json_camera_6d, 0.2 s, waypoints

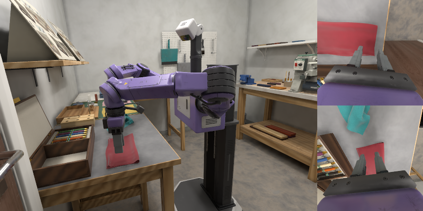R -196 56 854, 5 97 25, 97 -11 22, 28. L -145 151 641, 5 97 25, 11 25 -96, 44. Base. Camera 376, -5 -97 -26
{"right": {"position": [-0.196, 0.056, 0.854], "rotation": [-0.243, -0.234, 0.941, 0.969, -0.112, 0.222], "gripper": 0.028}, "left": {"position": [-0.145, 0.151, 0.641], "rotation": [0.992, -0.073, 0.098, 0.114, 0.246, -0.963], "gripper": 0.044}, "base": [0.000, 0.000, 0.000]}

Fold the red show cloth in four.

{"right": {"position": [-0.197, 0.056, 0.854], "rotation": [-0.243, -0.235, 0.941, 0.969, -0.112, 0.222], "gripper": 0.028}, "left": {"position": [-0.140, 0.149, 0.643], "rotation": [0.971, -0.105, 0.215, 0.234, 0.235, -0.943], "gripper": 0.044}, "base": [0.000, 0.000, 0.000]}
